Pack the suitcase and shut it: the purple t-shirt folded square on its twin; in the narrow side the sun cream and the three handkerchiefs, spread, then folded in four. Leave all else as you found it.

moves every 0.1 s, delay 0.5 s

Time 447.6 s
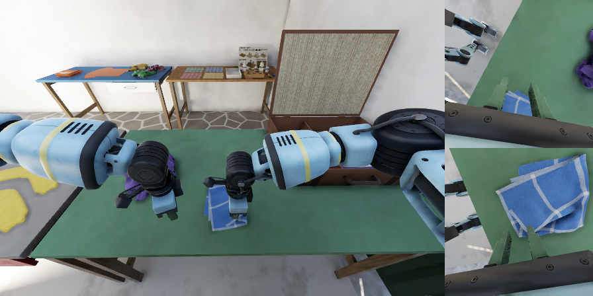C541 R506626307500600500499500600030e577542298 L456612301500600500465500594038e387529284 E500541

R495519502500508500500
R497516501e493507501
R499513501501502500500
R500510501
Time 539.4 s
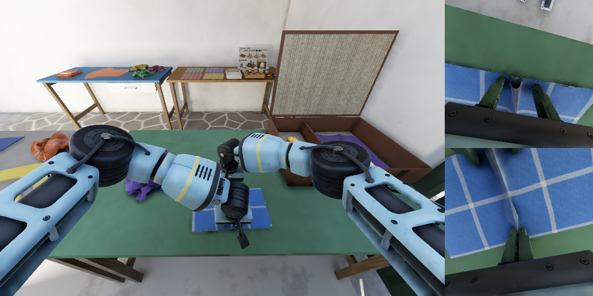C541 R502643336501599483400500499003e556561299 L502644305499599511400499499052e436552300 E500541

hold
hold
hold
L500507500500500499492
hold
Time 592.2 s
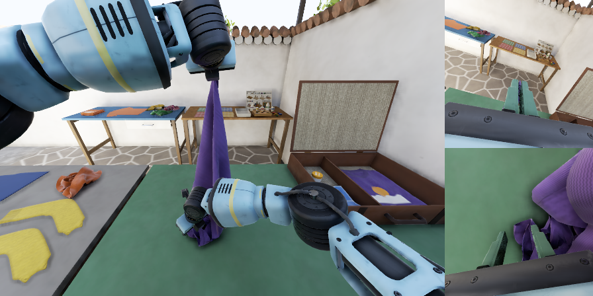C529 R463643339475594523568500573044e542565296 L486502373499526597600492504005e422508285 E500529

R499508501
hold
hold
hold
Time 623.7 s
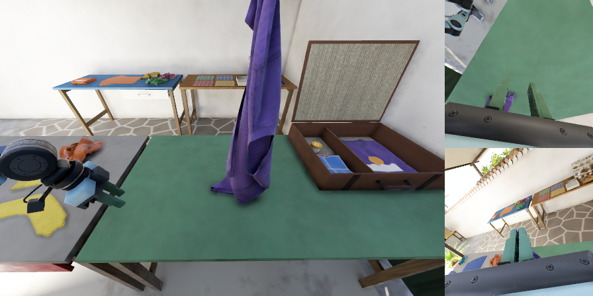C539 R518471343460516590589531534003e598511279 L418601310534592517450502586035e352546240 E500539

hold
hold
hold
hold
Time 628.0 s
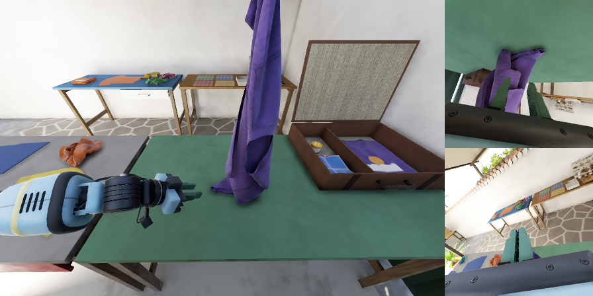C539 R518471343460516590589531534003e598510279 L473606321560561551437496578032e368564267 E500539

L517499500506484497497e539527513
L519498500507485497497e543524513
L520497500507485497500e546524511
L521497500507485497500e549523508
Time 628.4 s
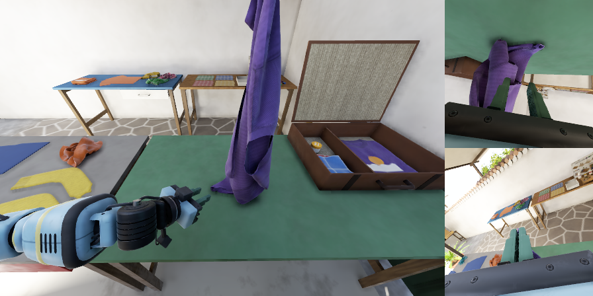C539 R518471343460516590589531534003e598510279 L480606318547553570420493559032e377578271 E500539

L521497500507485497500e550519506
L520496500507484497500e549515504
L519497500506484497500
L518496500506485497500
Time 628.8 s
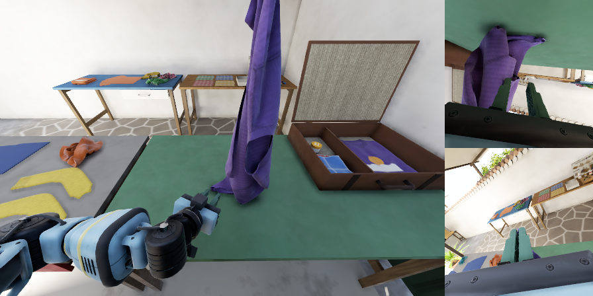C539 R518471343460516590589531534003e598510279 L487605318531543585408492538029e394591277 E500539

L516497500507485497500e542514492
L513497500507485497500e538517486
L509498499505487498500e532514485
L504499499503493499500e517507491
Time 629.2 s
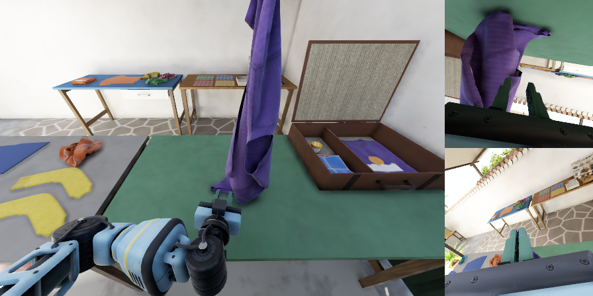C539 R518470343460516590589531534003e598510279 L496604318512532594401494515029e416599279 E500539

L501500500
hold
hold
hold
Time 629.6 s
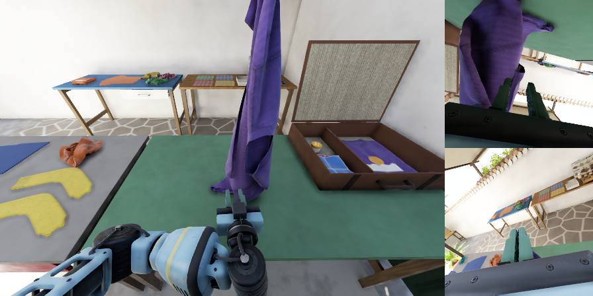C539 R518471343460516590589531534003e598510279 L504602318491522597400499491029e434605276 E500539

hold
hold
hold
hold
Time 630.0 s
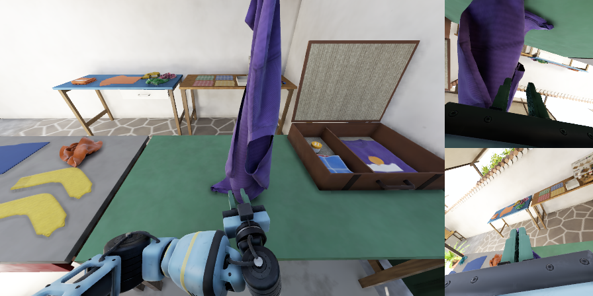C539 R518471343460516590589531534003e598510279 L505602318485520597401500485029e439607274 E500539

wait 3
L499499507500498500503e502504496
L497499514501496500504e504507492
L496500518501495500500e504508491
L496500520501496500503e505507491
L496500520501496500500e505507491
L495500519501496500500e506506492
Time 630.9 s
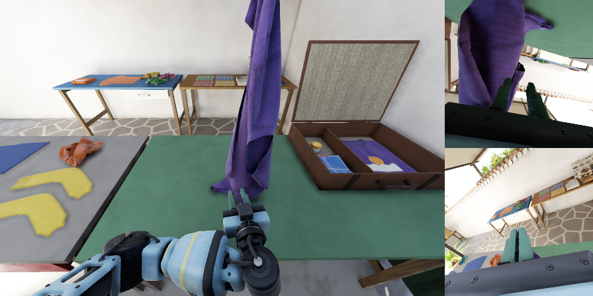C539 R518471343460516590589531534003e598510279 L505602318486520597401500485029e438607274 E500539

L495500518501497500500e504506492
L496501516e502506492
L497502515e500503496
L496502515
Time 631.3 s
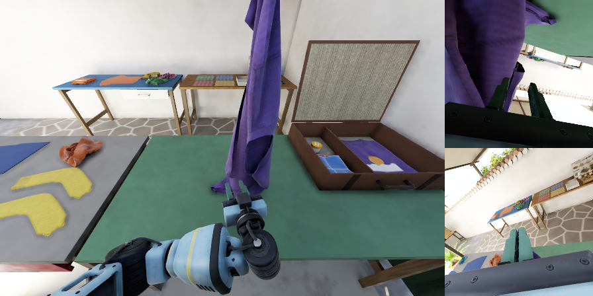C539 R518471343460516590589531534003e598510279 L503602327479518596402500478036e440610270 E500539

L496502514
L497503512
L498503509
L498502506
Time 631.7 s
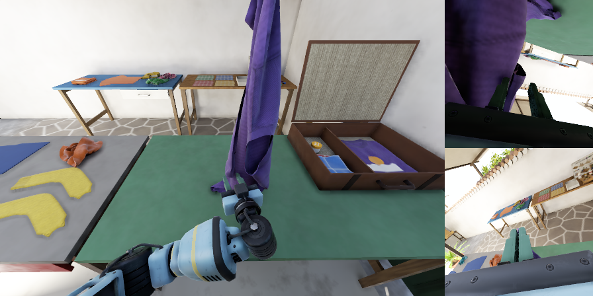C539 R518471343460516590589531534003e598510279 L501602334475517595403501475036e442613267 E500539

L499501503
hold
hold
hold
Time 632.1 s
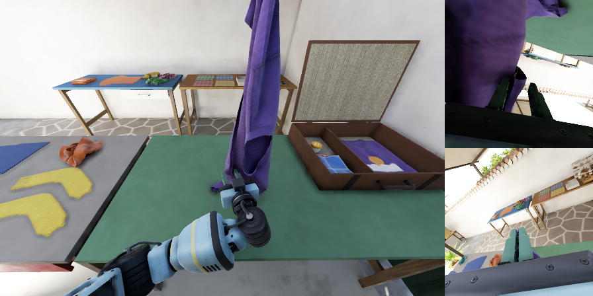C539 R518471343460516590589531534003e598510279 L500603340475517595403501475036e442612267 E500539

L500500500
hold
hold
hold
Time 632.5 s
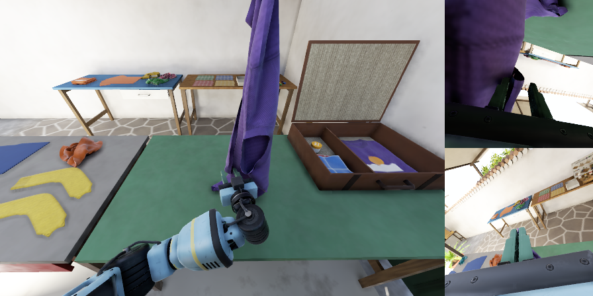C539 R518471343460516590589531534003e598510279 L499603341475517595403501475036e441612268 E500539

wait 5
L499501505
L498502509
L498502510
L499502509
hold
L500500501
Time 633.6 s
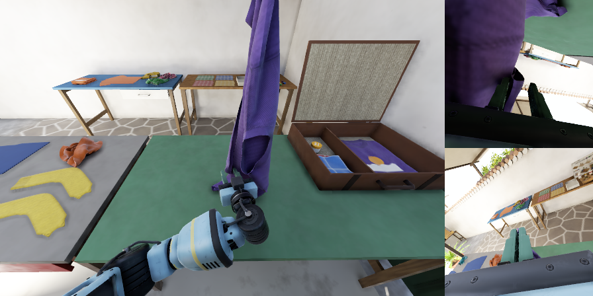C539 R518471343460516590589531534003e598510279 L499604341476517595403501475036e441612268 E500539

L500500500500500500491
hold
hold
hold
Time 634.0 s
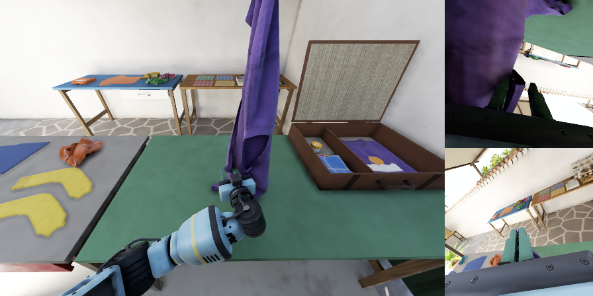C539 R518471343460516590589531534003e598510279 L499604345475517595403501475036e441611269 E500539

L500500500500500500490
hold
hold
hold
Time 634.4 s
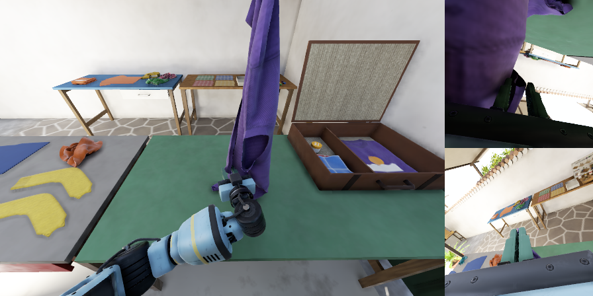C539 R518471343460516590589531534003e598510279 L499604346475517595403501475027e441611269 E500539

L500500500500500500492
hold
L500500500500500500503
hold
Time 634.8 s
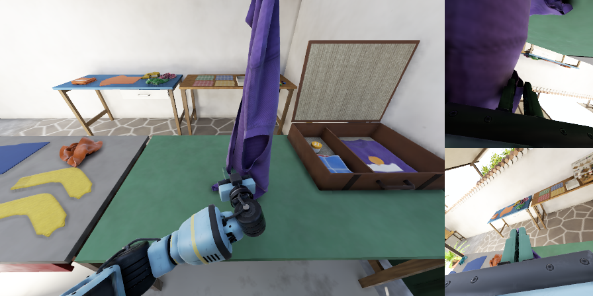C539 R518471343460516590589531534003e598510279 L499604346475517595403501475017e441611269 E500539

L500499500500500500495
hold
hold
hold
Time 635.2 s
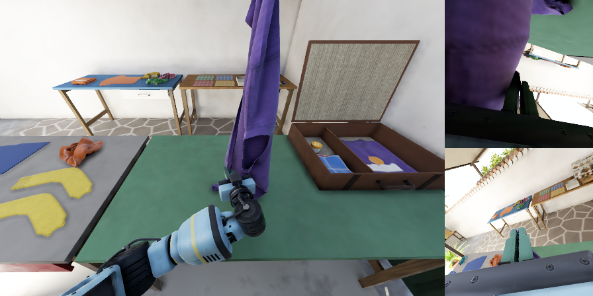C539 R518471343460516590589531534003e598510279 L499604346475517595403501475007e441611269 E500539

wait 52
R501501500 L496499497497505500500
R502501499 L492498494493509500500
R502502499 L487497493491510500500e472501501
R503503498 L485495492491511500500
R504505499 L483494491492511499500
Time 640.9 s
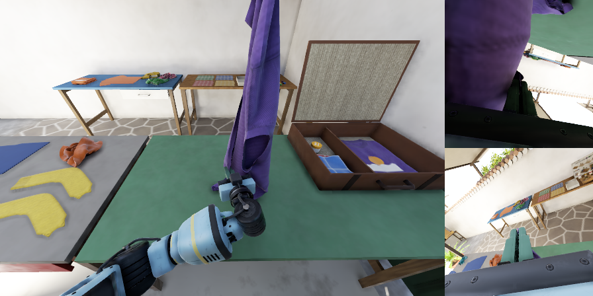C539 R518471343460516590589531534003e598510279 L499604346475517595403501475003e441611269 E500539

R505505498 L482494490492510499500
R506505498 L481493490491510500500
R506505498499500500500 L481492491492511501500
R507507498496500502500 L480491492492511503500e470490503
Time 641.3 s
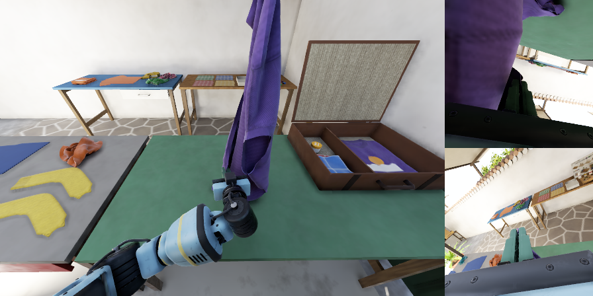C539 R518471343460516590589531534003e599511279 L496603344485526596401499485003e434612269 E500539

R508508498493501504500 L479490493492510506500e472486506
R509510497492501504500 L477489493493510508500e473485506
R511511497491501504500 L475488493493510509500e472484505
R512512496491501504500 L473486493492510508500e472482505
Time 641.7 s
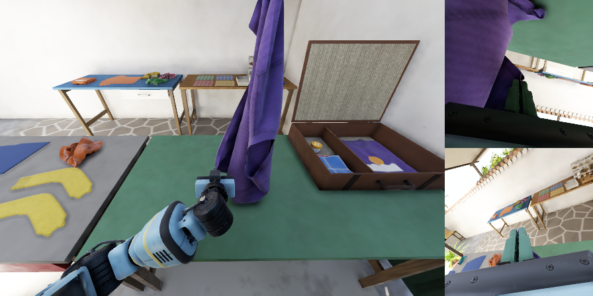C539 R520473342460516590589531534003e601512278 L489601340499536593400499499003e420612268 E500539

R513512496491501505500 L472484493492510508500e472479505
R514514496491501505500 L472485493492510509500
R515515496491501504500 L472484494492510509500
R515516496491501504500 L472484494492510508500
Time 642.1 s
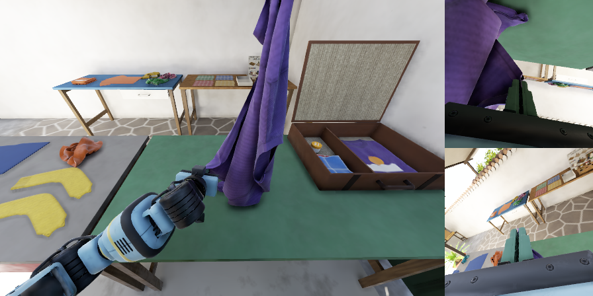C539 R524477341460522589588538530003e604514277 L478596336511549586402492518003e407607269 E500539

R514516495491501504500 L473485494492510508500
R513515495491501504500 L476485494493510508500
R513516495491501505500 L477486495492510508500
R512516495492501505500 L480488494492510509500
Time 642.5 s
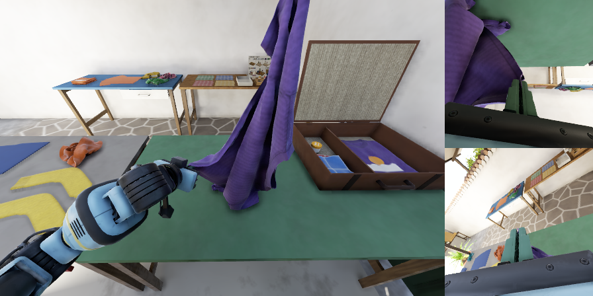C539 R530483339459531586585548523003e608516275 L466590332517561578407483534003e395598271 E500539

R512515495491501504500 L484488494493510508500e485474502
R510516494489502504500 L486489494494509506500e483472500
R509516494488504505500 L487490494495508505500e486479498
R509518493487504504500 L488492493495509505500e490485498
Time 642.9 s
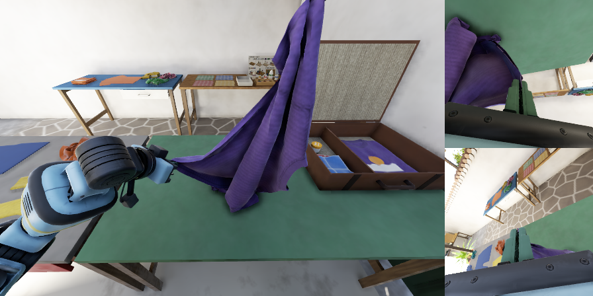C539 R535489338459539582583554516003e612520273 L456583330519570568415477548003e385589271 E500539

R510518492487504504500 L488491493496509504500e488483496
R511520492487505505500 L489491493496509504500e487480495
R510520491487505505500 L489491493496509505500e489481496
R509519491487504504500 L489491493495509505500e490482496
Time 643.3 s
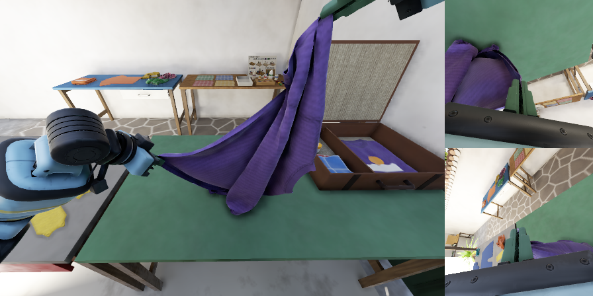C539 R541497335457548576578562505003e616523271 L447577327520580556427474563003e378578272 E500539

R509521491487504504500 L489492493495509504500e491482496
R509521490487504504500 L490491494496509504500e492484497
R509521490486504504500 L491492494496509504500e494484497
R509519490487504505500 L491492493495509504500e494483497
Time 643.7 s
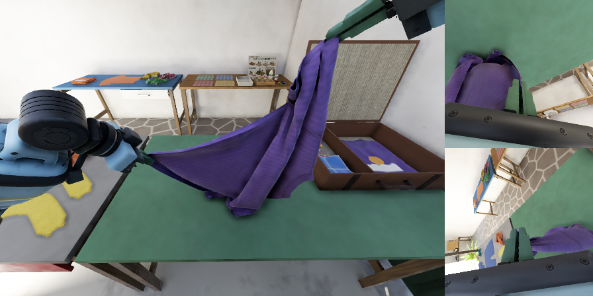C539 R545504332458558570574567489003e619525269 L442574324521585549437474573003e373570270 E500539

R508518490487505505500 L491492494496508504500e496485498
R507520490487505504500 L493494494496508505500e497487499
R507517491487504504500 L493493494496509505500e497484499
R507517492487504505500 L494494495495509504500e497484499
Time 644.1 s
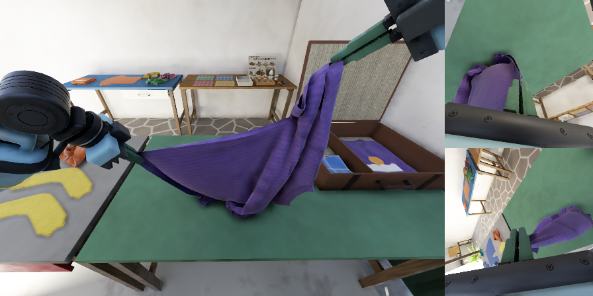C539 R549514328458569559567567469003e622528266 L437570321521590539451475584003e369563268 E500539

R506516492487504505500 L495495495495509504500e498485499
R506512493487504504500 L496495496496509504500e500484500
R505512494487504504500 L496497496496509505500e501484501
R503511495487504504500 L497498497496509505500e501486502
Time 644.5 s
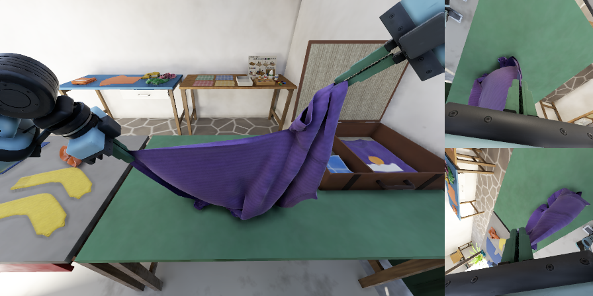C539 R552522324457576549561565453003e624531264 L434567318520593531462478590003e367556268 E500539

R502508496488504504500 L499497498496508504500e501488502
R501504497493503503500 L500499498497505502500
hold
L500500500
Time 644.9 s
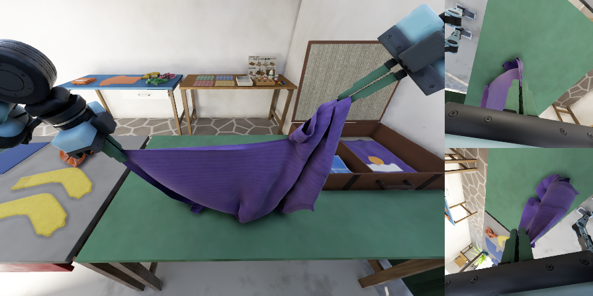C539 R556530320453581535552557436003e626534262 L431564316517596521478483596003e366550267 E500539

R500500500
hold
hold
hold
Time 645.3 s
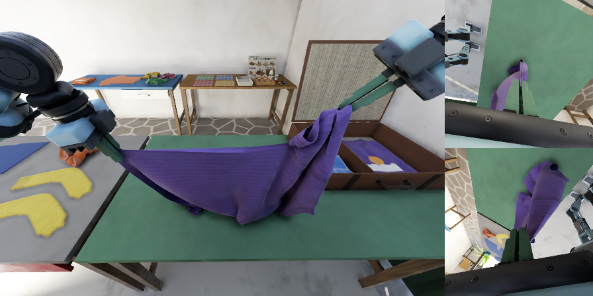C539 R557533318450583524545549425003e626535262 L430563315514598514489488599003e367544268 E500539

hold
hold
hold
hold
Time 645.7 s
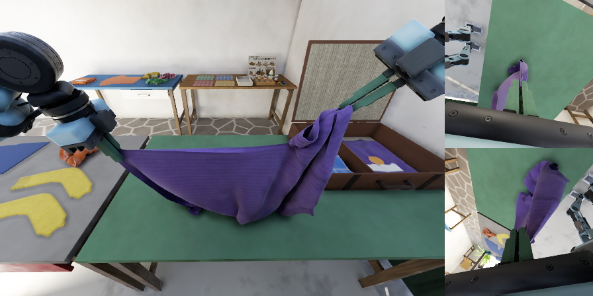C539 R557533318450583524545549425003e627535262 L430563315514598514489488599003e367544268 E500539

hold
R501498500 L499498500501500499500
R503489500503498504500 L498489501503499495500
R506477500507496508500 L498478502505498490500
R509467500509496510500e506498490 L497467503506498487500
R510461500510496510500e504494492 L496460503506498486500
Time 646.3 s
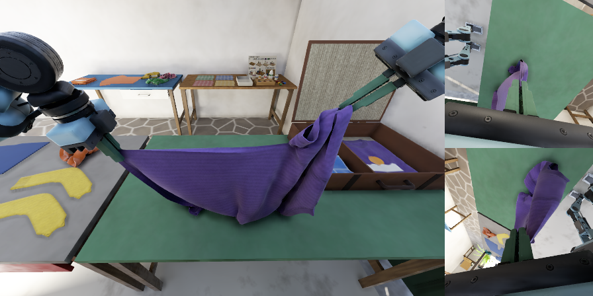C539 R557533318450583524545549425003e627535262 L430563315514598514489488599003e367544268 E500539

R510456500510496510500e501493496 L496456504506498486500
R510454500509496510500e498492501 L496454504506498487500
R509453500509496510500e497491502 L497454503506497487500
R507455500509497510500e497491504 L498456502505497487500
